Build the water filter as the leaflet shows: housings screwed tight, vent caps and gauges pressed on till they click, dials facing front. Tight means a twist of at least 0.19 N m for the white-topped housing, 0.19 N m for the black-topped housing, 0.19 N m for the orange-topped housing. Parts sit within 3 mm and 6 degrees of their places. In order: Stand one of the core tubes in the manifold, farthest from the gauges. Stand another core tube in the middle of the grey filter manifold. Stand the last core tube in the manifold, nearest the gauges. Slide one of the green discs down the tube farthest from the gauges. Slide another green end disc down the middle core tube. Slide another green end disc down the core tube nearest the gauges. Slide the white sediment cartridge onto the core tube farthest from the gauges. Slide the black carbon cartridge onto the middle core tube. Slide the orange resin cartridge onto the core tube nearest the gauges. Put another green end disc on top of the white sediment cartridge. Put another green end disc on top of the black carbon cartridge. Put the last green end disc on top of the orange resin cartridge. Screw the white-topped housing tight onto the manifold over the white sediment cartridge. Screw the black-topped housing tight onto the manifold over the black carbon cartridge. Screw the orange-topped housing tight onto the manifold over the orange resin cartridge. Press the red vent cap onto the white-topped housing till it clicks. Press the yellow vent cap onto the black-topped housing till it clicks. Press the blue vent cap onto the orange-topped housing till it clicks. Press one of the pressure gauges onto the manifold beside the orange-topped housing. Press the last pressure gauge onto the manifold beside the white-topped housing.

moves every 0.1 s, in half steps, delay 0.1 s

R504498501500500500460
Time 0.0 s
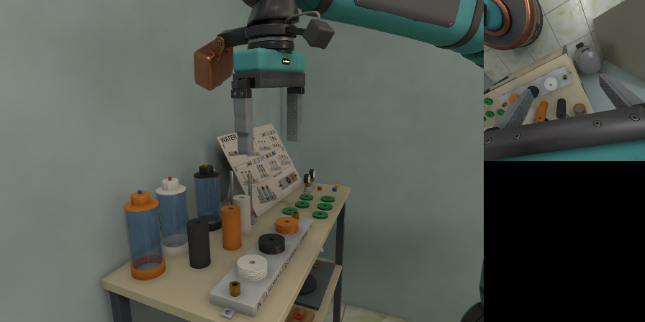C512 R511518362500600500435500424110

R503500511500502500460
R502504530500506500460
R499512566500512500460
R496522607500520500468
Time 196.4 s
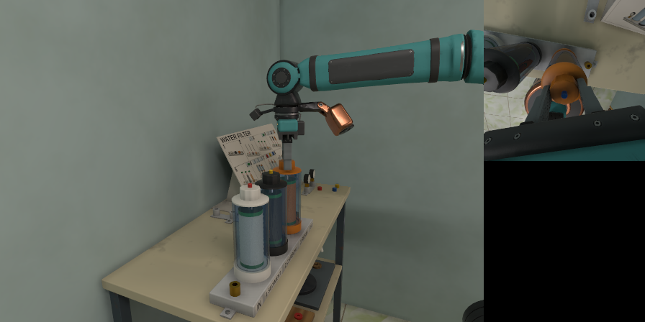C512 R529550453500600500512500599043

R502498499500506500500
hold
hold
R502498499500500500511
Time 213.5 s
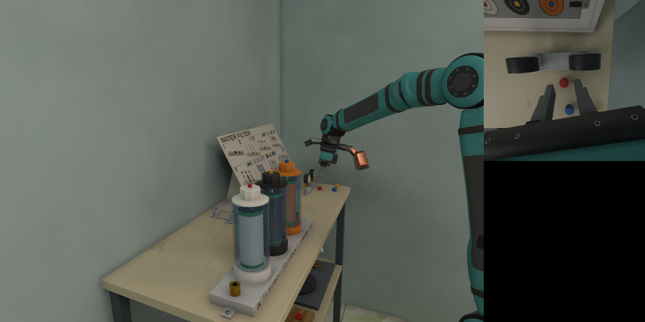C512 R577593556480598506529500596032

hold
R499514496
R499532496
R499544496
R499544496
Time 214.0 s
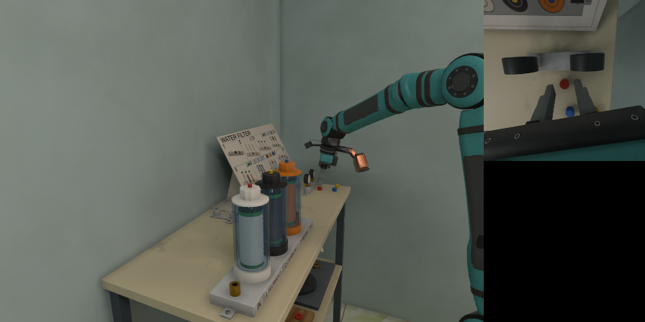C512 R577596556480598506529500596032

R499530496
R499516496500500500468
hold
R501498498
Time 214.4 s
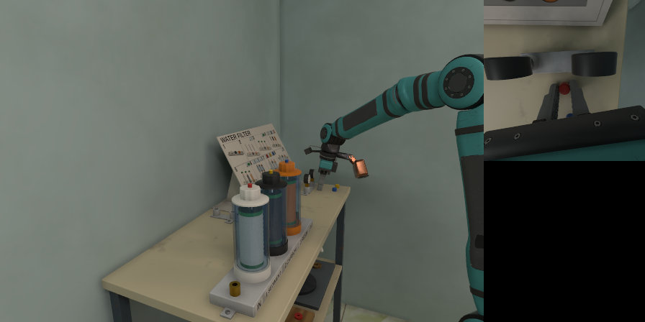C512 R577601555480598506529500596017

hold
R501494498
R501478498
R498456491502498501500
R488422471502496501500
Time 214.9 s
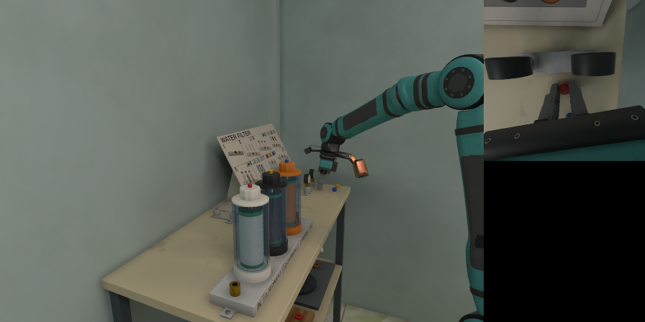C512 R577599555480598506529500596017

R475396445500492500500
R457388412500488500500
R445394388500484500500
R438408371500480500500
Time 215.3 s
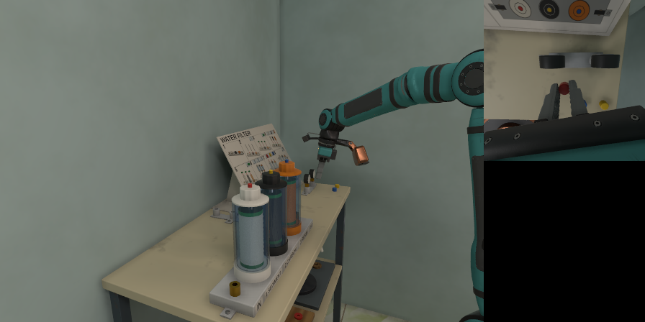C512 R572584546480598505525500597017

R436418364499480502500
R433422359499478502500
R433424359498478501500
R432424357498478499500
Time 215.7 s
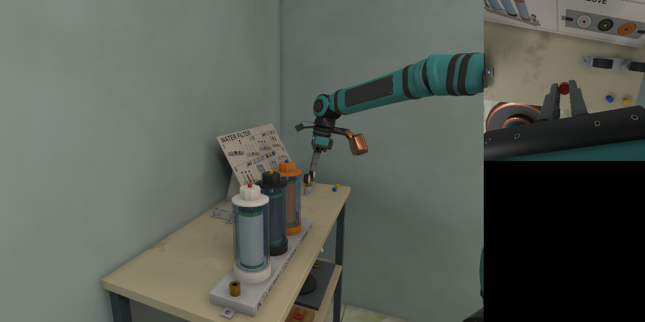C512 R562571525480598504514499599017

R434424357498478499500
R434424357499478502500
R433424359499478502500
R431426359498480501500
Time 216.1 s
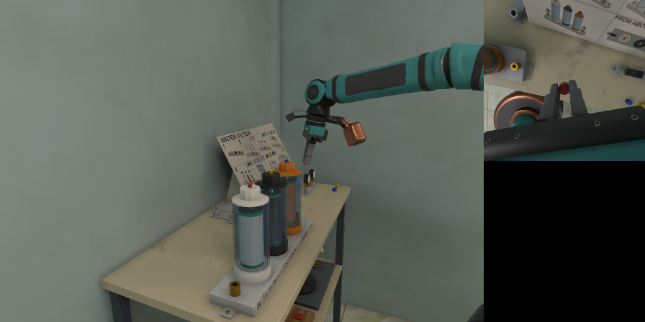C512 R551559502480598501502499600017

R431426359498480501500
R432426357498478501500
R432426357498478501500
R432430357498478501500
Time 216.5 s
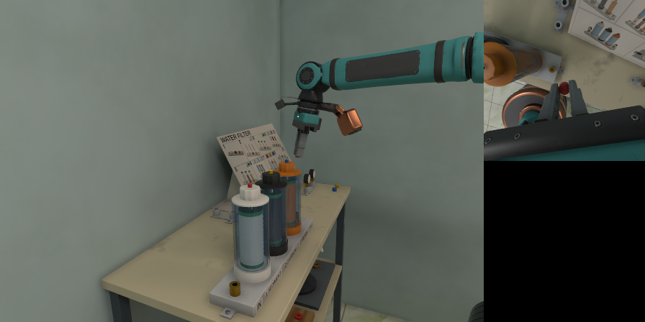C512 R540547479480598499490499600017

R430432356498478501500
R430438354498478501500
R429444352499478502500
R430452348498476501500
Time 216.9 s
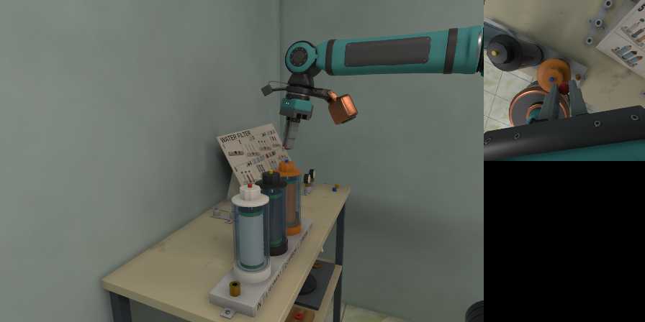C512 R529536456480598496479499598017

R428460347498476501500
R427476345498476501500
R425490344498476501500
R425510344498476501500
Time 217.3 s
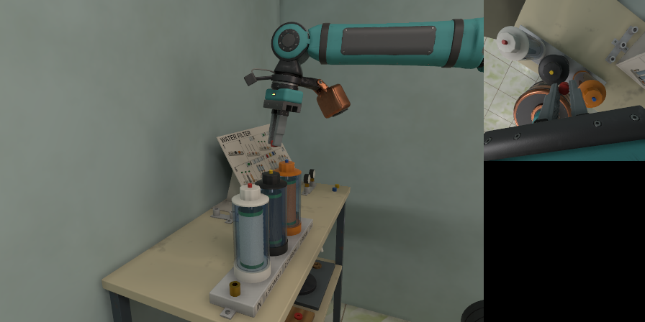C512 R515530429481598494465499594017

R428524349498478501500
R437534367498480501500
R449540391498484501500
R466542425498488501500
